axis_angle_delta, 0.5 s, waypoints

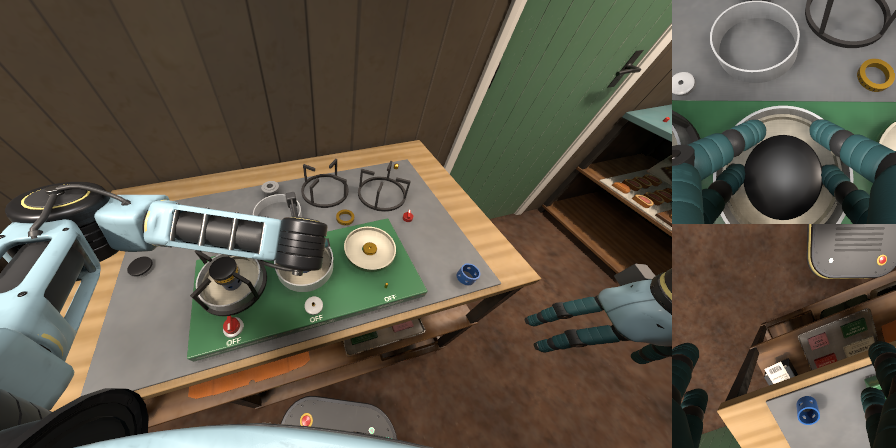R 274 -349 219, -1 0 -100, 0 100 0, 112, tips 19 -66 131, 19 66 131, -19 66 131, -19 -66 131. L 453 129 148, 58 23 -78, 37 -93 1, 28, tips 19 25 129, 19 -20 128, -19 -35 131, -19 34 131. Base. Camera 129 8 610, 63 7 -77, 11 -99 0

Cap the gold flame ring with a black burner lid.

right position: 0.0 0.0 0.0; index: 0.0 0.0 0.0; middle: 0.0 0.0 0.0; ring: 0.0 0.0 0.0
left position: 0.2 0.2 -1.5; rotation: 0.54 0.84 0.01 0.9; gripper: 2.8; thumb: 0.0 -0.1 0.0; index: 0.0 0.0 0.0; middle: 0.0 1.7 -0.3; ring: 0.0 -1.6 -0.3
base: 0.0 0.0 0.0
